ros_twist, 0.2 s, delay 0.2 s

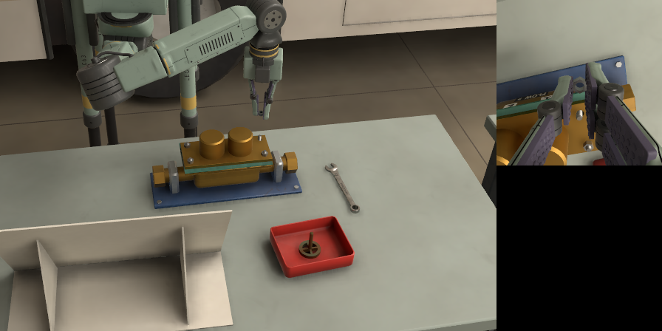R 456 327 150, 0 0 -100, 7 100 0, 11. Base. Camera 1814 242 1130, -76 3 -65, 2 100 3

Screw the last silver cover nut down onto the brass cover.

twist: {linear: {x: 0.097, y: -0.003, z: -0.010}, angular: {x: 0.02, y: -0.02, z: 0.94}}
gripper: {position: 0.004}
cmd_vel: {linear: {x: 0.000, y: 0.000}, angular: {z: 0.00}}
